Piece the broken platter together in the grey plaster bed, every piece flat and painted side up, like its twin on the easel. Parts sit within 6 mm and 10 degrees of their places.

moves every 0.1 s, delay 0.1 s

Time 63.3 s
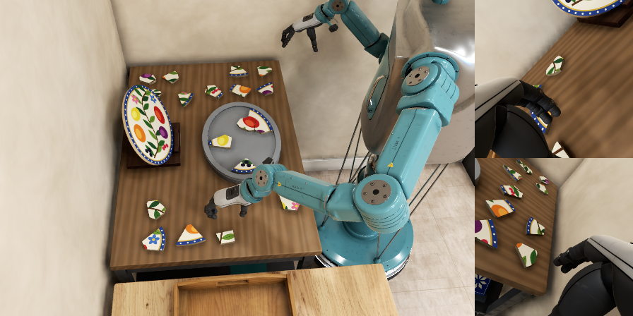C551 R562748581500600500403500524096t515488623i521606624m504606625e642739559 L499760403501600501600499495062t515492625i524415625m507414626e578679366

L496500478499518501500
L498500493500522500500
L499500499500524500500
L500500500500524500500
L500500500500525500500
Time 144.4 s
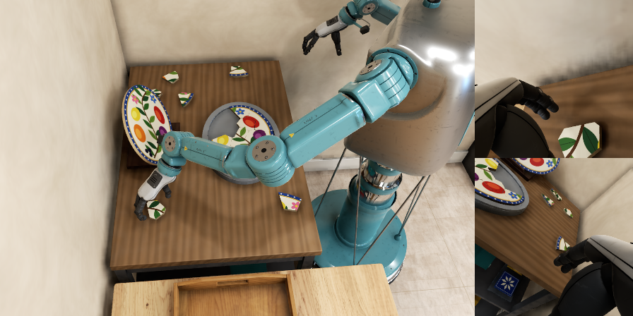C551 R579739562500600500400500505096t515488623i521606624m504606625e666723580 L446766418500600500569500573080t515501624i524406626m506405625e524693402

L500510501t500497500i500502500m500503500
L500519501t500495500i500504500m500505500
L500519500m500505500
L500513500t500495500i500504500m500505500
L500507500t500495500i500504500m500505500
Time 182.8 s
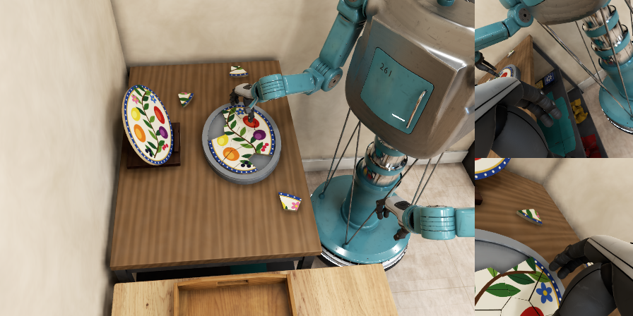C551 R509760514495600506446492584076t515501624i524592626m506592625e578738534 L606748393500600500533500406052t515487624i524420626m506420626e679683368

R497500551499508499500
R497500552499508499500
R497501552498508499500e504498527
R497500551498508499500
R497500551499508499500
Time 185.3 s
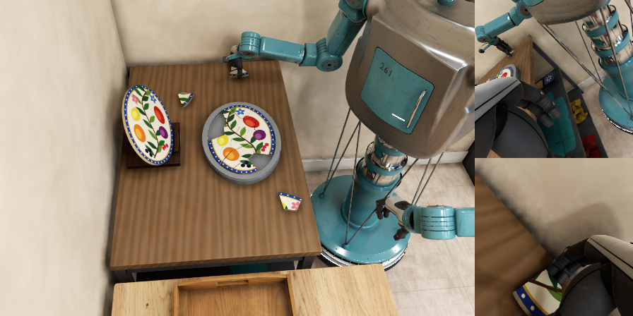C551 R505774577500600500477500597056t515510624i524581626m506580625e583737555 L606748393500600500533500406052t515487624i524420626m506420626e679683368

Ri500501500m500495500
Rt500503500i500499500m500499500
Rt501508500i500497500m500499500
Rt501512499i500495499m500497499
Ri500495499m500496499
Rt500511499i500494500m500494499
R500498500
R500487499500499500500
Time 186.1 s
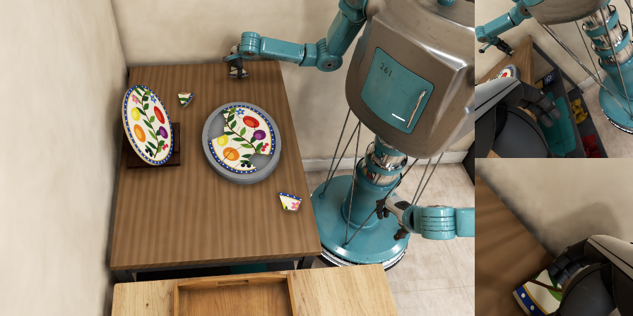C551 R505774577500600500477500597053t515512624i524581625m506578625e583737555 L606748393500600500533500406052t515487624i524420626m506420626e679683368

R500475496500498500500
R502469481500495500500
R505471463501491500500e500501496
R507481451501490500500e503503491
R508492447500490500500e505504485
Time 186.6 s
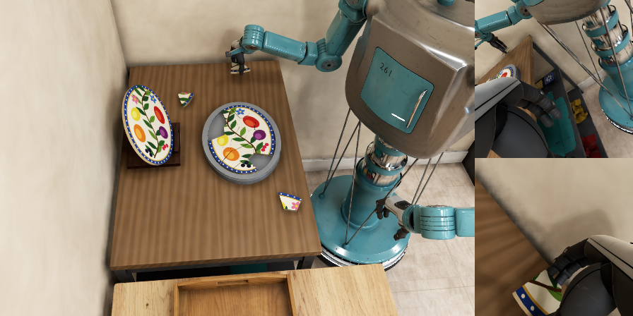C551 R506761566499600501468499595053t515511624i524580626m506578625e583737554 L606748393500600500533500406052t515487624i524420626m506420626e679683368

R508498444500490500500e505504482
R508499444500489500500
R508500444500489500500
R508500444500490500500
R508500444500490500500
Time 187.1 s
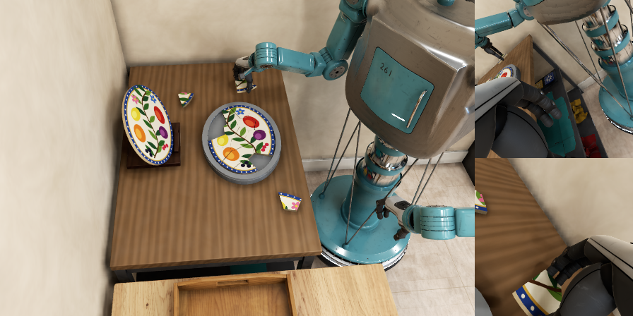C551 R511760536499600502450498586053t515511624i524580626m506578625e585739543 L606748393500600500533500406052t515487624i524420626m506420626e679683368

R508500444500490500500e499501478
R508500444500490500500e498500478
R508500445500489500500e497499476
R508500445500489500500e498498474
R508500444500490500500e494497476
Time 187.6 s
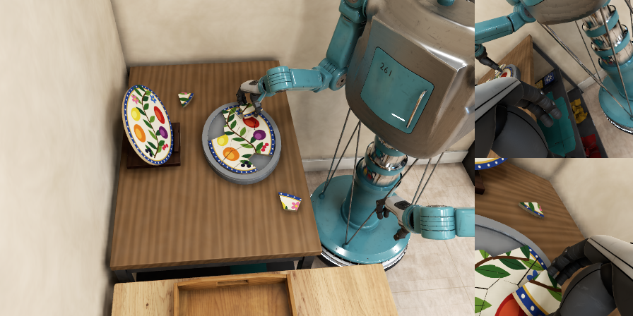C551 R516760506498600502434497575053t515511624i524580626m506578625e585739529 L606748393500600500533500406052t515487624i524420626m506420626e679683368

R508500444500490500500e488496479
R508500444500490500500e483494481
R508500444500489500500e481492479
R508501446500490500500e483491477
R507507454500491500500e484492482
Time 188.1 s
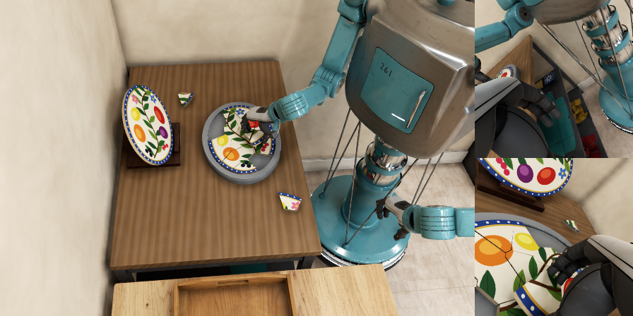C551 R520760476497600503421495561053t515511624i524580626m506578625e576735517 L606748393500600500533500406052t515487624i524420626m506420626e679683368

R505512465500492500500e486493489
R502509481500495500500e491496496
R501503494
Rt502511499i499494499
hold
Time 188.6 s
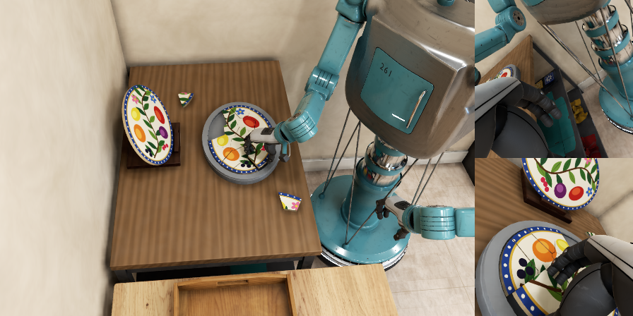C551 R522763463496600504416495553053t515511624i524580626m506578625e572733514 L606748393500600500533500406052t515487624i524420626m506420626e679683368

hold
R500502501499501500500
R500505501499502500500
R499505501
R499504501
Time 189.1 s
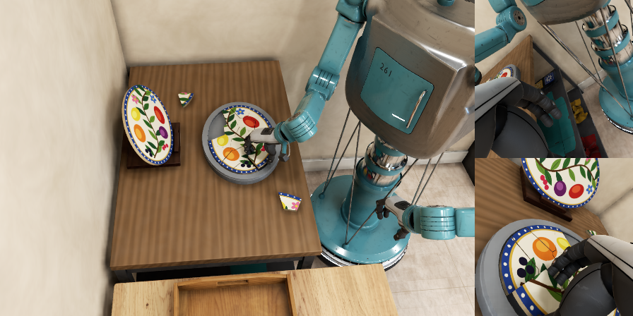C551 R522765464496600503417495555053t516511624i524580625m506578625e573733514 L606748393500600500533500406052t515487624i524420626m506420626e679683368

hold
R500501500t500511499
hold
hold
R500500500t500509500i500496500m500496499
R500501500t500503500i500499500m500498500
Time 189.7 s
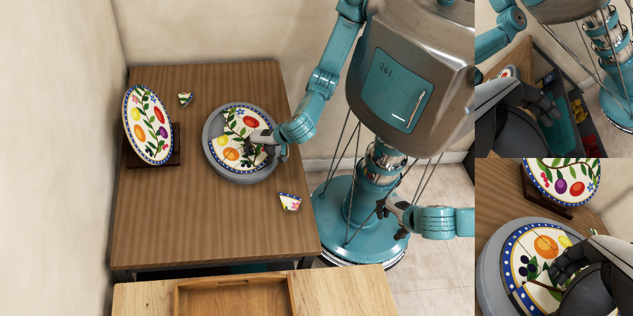C551 R522766464496600503417495555053t516511624i524580625m506578625e573734515 L606748393500600500533500406052t515487624i524420626m506420626e679683368

Rt500499500i500501500m500501500
R501499499t500499500i500501500
R502489498500499500500t500499500i500502500m500502500
R504480493500497500500t500498500i500503500m500503500
R514484477500491499500t500494500i500507500m500509500e497495489
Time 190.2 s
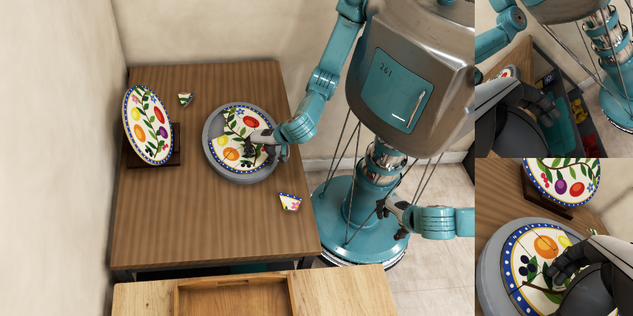C551 R523763463496600503416495554057t515509624i524582625m506579625e573733513 L606748393500600500533500406052t515487624i524420626m506420626e679683368

R524493462500486498500t500489500i500511500m500514500e496492484
R529498455499485498500t500492500m500512500e492490482
R530500453499484498500i500506500e488487481
R530501454499484498500i500502500e487485479
R528504456499485498500e489484478
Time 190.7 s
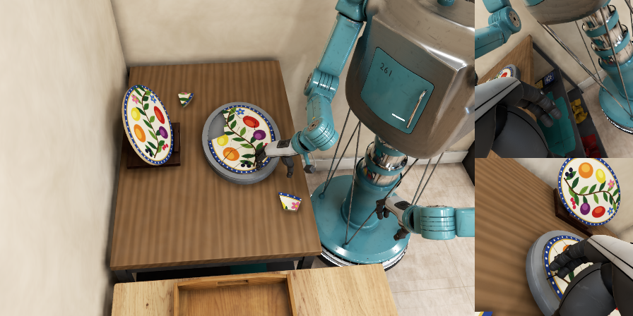C551 R537760442498600502405498531080t515499625i524594626m506594626e568727503 L606748393500600500533500406052t515487624i524420626m506420626e679683368

R523513464498486498500e491487484
R516519474498488499500e492491491
R508514488499493499500e495495496
R503506496
R500501500
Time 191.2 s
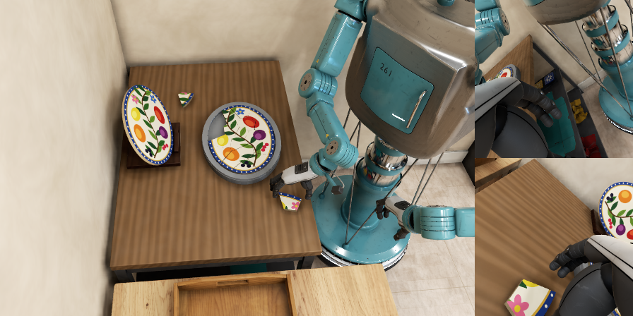C551 R546766428500600500401500512080t515499624i524594626m506594626e565723498 L606748393500600500533500406052t515487624i524420626m506420626e679683368

hold
R500502500t500503500i500498500m500498500
R500510500t500505500i500496500m500495500e497500501
R500518500i500496500e495499501
R500518501t500505500i500496500m500495500e496498501
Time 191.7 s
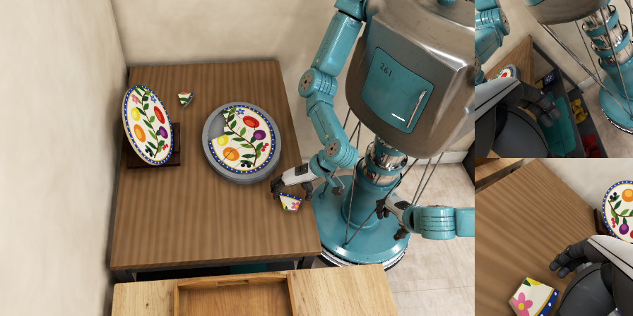C551 R546769428500600500401500512074t515502624i524591626m506591626e564722498 L606748393500600500533500406052t515487624i524420626m506420626e679683368

R500513500t500505500i500496500m500495500e498498500
R500507500i500496500m500495500e498499500
Rt500504500i500496500m500495500
Rt500504500i500495500m500495500
Rt500504500i500495500m500495500
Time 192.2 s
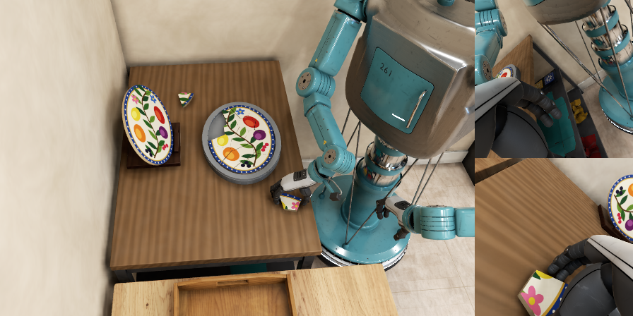C551 R546774428500600500401500512062t516508624i524585626m506585625e564722498 L606748393500600500533500406052t515487624i524420626m506420626e679683368

Rt500504500i500495500m500495500
Rt499499500i500495500m500500499
Ri500495500
Ri500495500
Ri500495500m500500501
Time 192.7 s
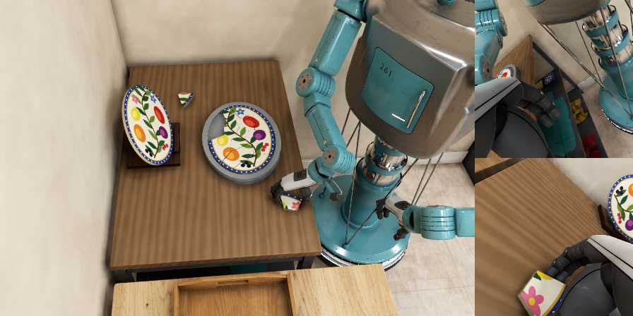C551 R546774428500600500401500512057t515509624i524578626m506584625e564722498 L606748393500600500533500406052t515487624i524420626m506420626e679683368

Ri500495500m500500501
Rt500504500i500499500m500499500
Rt501508500i500498500m500497500
Rt501512499i499497499m500495499
Ri499496499
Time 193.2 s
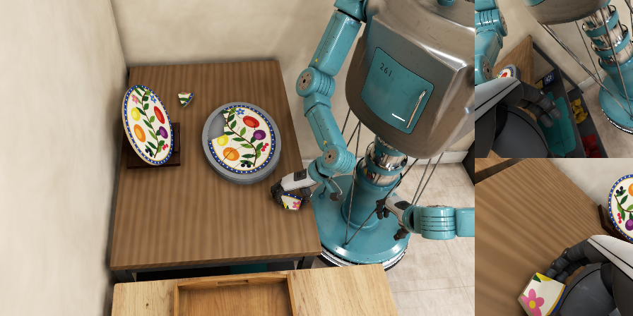C551 R546774428500600500401500512054t515510625i524576626m506583625e564722498 L606748393500600500533500406052t515487624i524420626m506420626e679683368

Rt500512499i499493499m500494499
Rt500511499
hold
hold
R500489500500498500500e492496501
